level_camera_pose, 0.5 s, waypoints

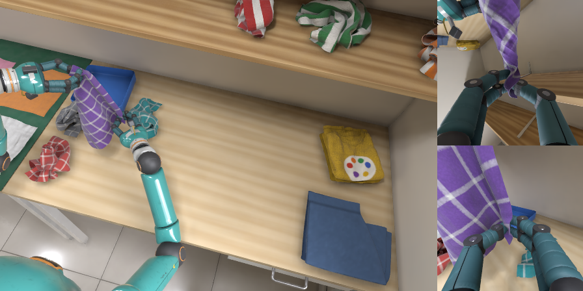R -288 866 652, -52 14 84, 85 1 52, 0, tips 0 -7 145, 12 1 146, -12 1 145. L -361 640 628, 80 32 51, -45 -24 86, 0, tips 0 3 141, 12 -7 145, -12 -1 143. Base. Camera 1842, 5 84 53, 100 -6 0
R428717413448514584585501552000t500500500i500500500m500500500 L410660407580532551455476586000t500500500i500500500m500500500 B500500500

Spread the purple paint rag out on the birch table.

R430716413448516584585498553000t500528482i500478487m500480488 L410660407581531550457474586000t500481488i500520489m500514492
